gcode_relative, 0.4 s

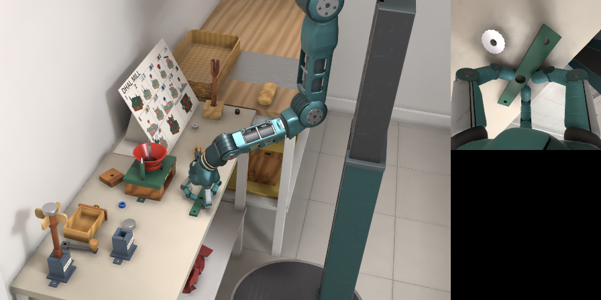R 348 117 -1, 0 0 -100, -100 1 0, 27, tips 0 -29 137, 16 9 134, -16 9 135. Base. Camera -31 1494 1229, 18 -79 -58, -97 -25 4

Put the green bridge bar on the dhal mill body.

G91 G1 X8.7 Y-2.0 Z53.7 A0.0 B0.0 C0.0 S12.6
M100 (index) 0.0 -1.0 0.1
M100 (middle) 0.0 -1.0 0.0
